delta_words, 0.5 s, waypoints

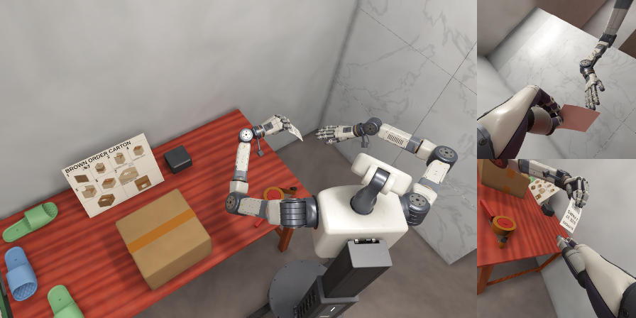R 515 1473 1078, -14 99 4, -95 -15 27, 30, tips 55 104 75, 27 144 97, 4 154 102, -18 145 98, -40 123 85. L 264 1369 1106, 73 51 45, -56 83 -2, 0, tips 16 -42 124, 21 -53 125, 4 -51 125, -12 -45 120, -28 -49 109. Base. Camera 1724, 1 83 56, 100 -2 0

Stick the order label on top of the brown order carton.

R left 1 tipaway 0 close 1i500500500m500500500r500499501l500499500 L left 1 tipaway 0 open 1t501490496i499508497m501505497r500499501l500500500 B467557546
